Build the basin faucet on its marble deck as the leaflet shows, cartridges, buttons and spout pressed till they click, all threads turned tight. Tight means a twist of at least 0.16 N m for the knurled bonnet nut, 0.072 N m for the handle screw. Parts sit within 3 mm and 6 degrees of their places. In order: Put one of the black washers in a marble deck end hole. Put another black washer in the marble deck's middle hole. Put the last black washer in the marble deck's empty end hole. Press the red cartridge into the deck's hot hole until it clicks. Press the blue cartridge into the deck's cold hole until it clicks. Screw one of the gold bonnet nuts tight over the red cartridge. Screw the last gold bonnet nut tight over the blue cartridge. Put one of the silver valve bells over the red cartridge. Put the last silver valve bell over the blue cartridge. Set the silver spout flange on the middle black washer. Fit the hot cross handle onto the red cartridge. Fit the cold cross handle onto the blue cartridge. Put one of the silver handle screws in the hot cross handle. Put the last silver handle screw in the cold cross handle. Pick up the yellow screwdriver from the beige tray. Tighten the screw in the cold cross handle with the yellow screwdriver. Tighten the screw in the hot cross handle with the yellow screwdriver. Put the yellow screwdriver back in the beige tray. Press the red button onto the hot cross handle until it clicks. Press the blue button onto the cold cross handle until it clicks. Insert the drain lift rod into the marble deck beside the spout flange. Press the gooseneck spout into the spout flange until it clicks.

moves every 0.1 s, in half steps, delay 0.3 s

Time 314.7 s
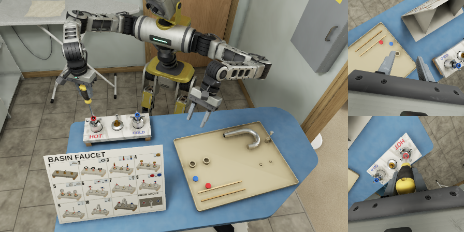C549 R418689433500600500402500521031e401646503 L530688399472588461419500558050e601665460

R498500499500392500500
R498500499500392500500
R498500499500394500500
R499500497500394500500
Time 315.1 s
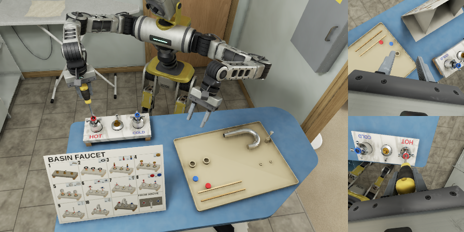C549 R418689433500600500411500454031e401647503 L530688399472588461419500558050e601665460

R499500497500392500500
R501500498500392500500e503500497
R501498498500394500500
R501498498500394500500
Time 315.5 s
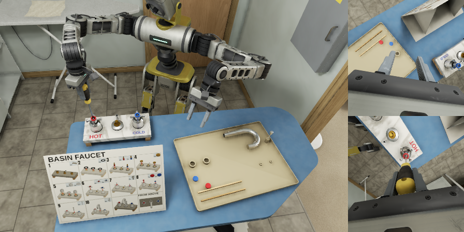C549 R418689433500600500482500402031e400650502 L530687399472588461419500558050e601665460

R503500499500392500500
R503500499499392502500
R503500499499394502500
R503500499500402500500
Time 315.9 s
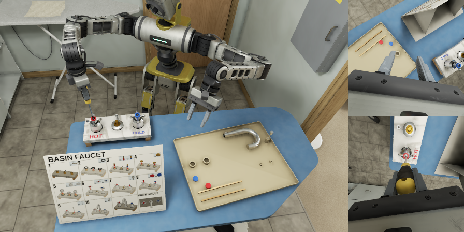C549 R418689433501600500558500419031e401651501 L530688399472588461419500558050e601666460

R501506498502438501500
R500512500
R500514500500512500500
R499512502500528500500
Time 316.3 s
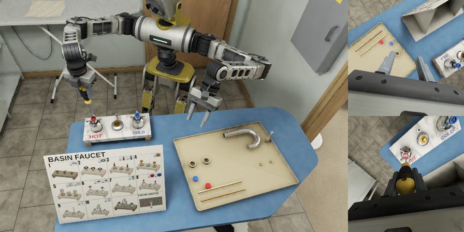C549 R418689432500600500596500473031e401652500 L530688399472588461419500558050e601666460

R500508500500522500500
R498508499
hold
hold
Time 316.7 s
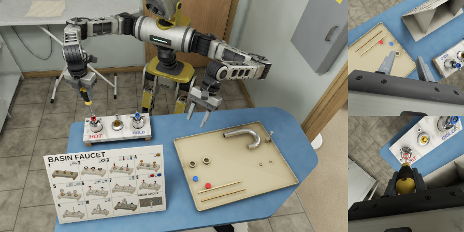C549 R418691432499600500596500471031e400653500 L530687400472588461419500558050e601666460

R498508499500544500500
R497508501500588500500
R497508501501604498500e498490506
R497508501501604498500e498492506
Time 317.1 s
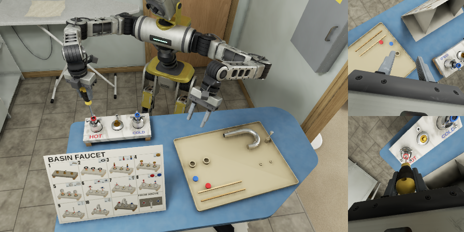C549 R418691432500600500594500466031e400653500 L530688400472588461419500558050e601666460

R499508502500606500500e497496503
R499508502500606500500e497496503
R499508502501606498500
R499508502501604498500
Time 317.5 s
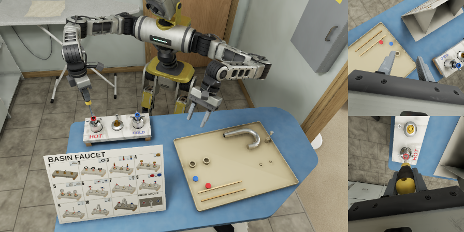C549 R418691433500600500545500411031e400651501 L530688400472588461419500558050e601666460

R499508502501604498500
R500508500501606498500
R502508501501606498500
R502508501500606500500
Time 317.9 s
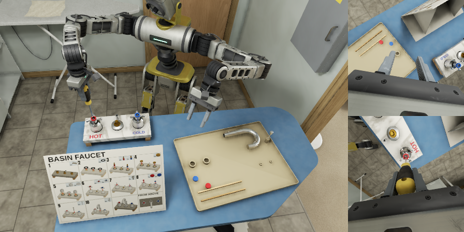C549 R418691433500600500470500405031e400650502 L530688400472588461419500558050e601665460

R502508501500606500500e501490504
R502508501501604498500e503488503
R503508499501604498500
R503508499500606500500
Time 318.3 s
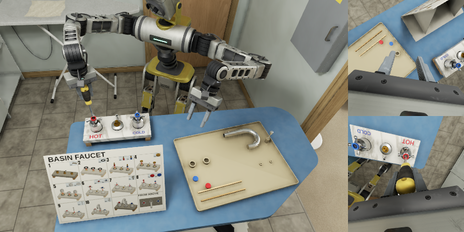C549 R418691434500600499411500454031e400649502 L531687400472588461419500558050e601665460

R503508499500606500500
R501508498500604500500
R501508498501604498500
R501508498501606498500
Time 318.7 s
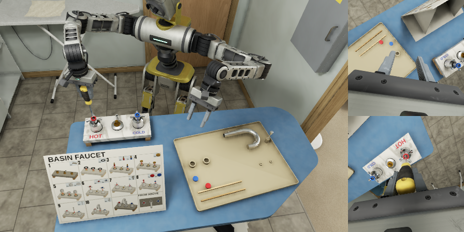C549 R418691434500600499405500530031e401646503 L531687400472588461419500558050e601666460

R501508498500606500500
R501508496500606500500e508486501
R501508496500606500500
R499508497500598500500
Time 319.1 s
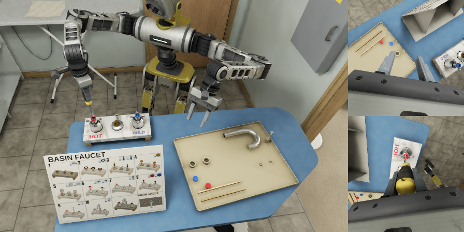C549 R419691433500600499453501588031e402645503 L530687400472588461419500558050e601666460

R499508497501562498500
hold
R500498500
R500488500500494500500
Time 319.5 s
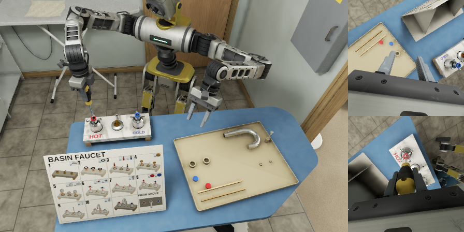C549 R419691433499600499522501597031e403642503 L531687400472588461419500558050e601665460

R500486500500456500500
R501492503500416500500
R499500502500398500500
R499500502500394500500
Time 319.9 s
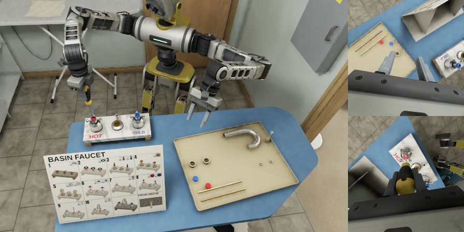C549 R419690433500600500520500598031e404642503 L530688399472588461419500558050e601666460

R499500502500394500500
R499500502500394500500
R497500501500392500500
R497498501500392500500e497504501
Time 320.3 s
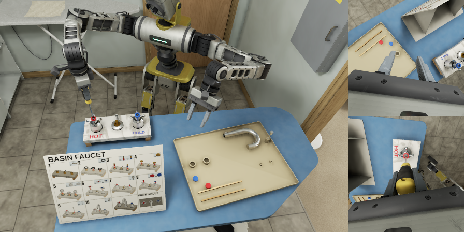C549 R419689433500600500447500585031e403644503 L530688399472588461419500558050e601665460

R497500501500394500500
R498500499500394500500
R498500499500394500500
R498500499500394500500
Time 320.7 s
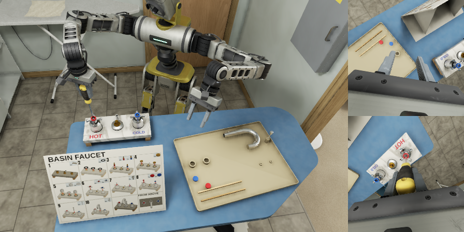C549 R418689434500600500402500521031e401646503 L530688399472588461419500558050e601666460

R498500499500392500500
R498500499500392500500
R498500499500394500500
R499500497500394500500
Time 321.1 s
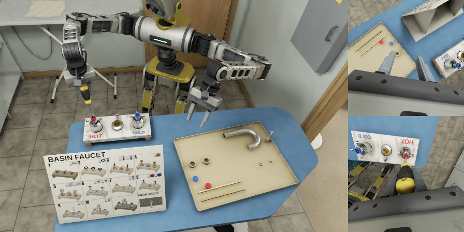C549 R418689433500600500417500445031e401648502 L530687399472588461419500558050e601666460

R501500498500394500500e503498497
R501500498500392500500
R501498498500392500500
R501500498500394500500
